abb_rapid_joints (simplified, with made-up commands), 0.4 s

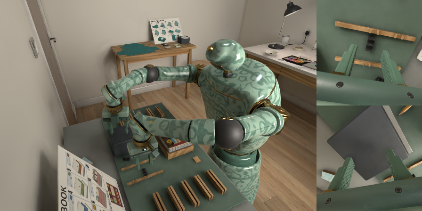R joints 122 10 -92 51 139 -118 15, 689 -93 109, -1 1 -100, -92 39 1, 59. L joints 131 17 -114 75 141 -93 -12, 640 99 60, 0 0 -100, 100 -3 0, 44. Torso joints 114. Base. Camera 799 627 699, -33 -77 -54, -91 41 -2
T_ROB_R: MoveAbsJ [122.0,9.5,-92.5,51.4,138.9,-118.0,14.7], v10, fine, tool0;
T_ROB_R: g_MoveTo 58.9;
T_ROB_L: MoveAbsJ [130.6,16.8,-114.0,75.2,140.8,-93.2,-12.1], v10, fine, tool0;
T_ROB_L: g_MoveTo 44.0;
Set_torso [113.7];
Set_base [0.0,0.0,0.0];

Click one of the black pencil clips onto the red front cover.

T_ROB_R: MoveAbsJ [122.0,9.7,-92.4,51.9,138.7,-117.8,14.6], v10, fine, tool0;
T_ROB_L: MoveAbsJ [128.0,17.3,-113.9,75.6,137.8,-90.8,-13.2], v60, fine, tool0;
T_ROB_L: g_MoveTo 26.9;
Set_base [0.0,0.1,0.0];
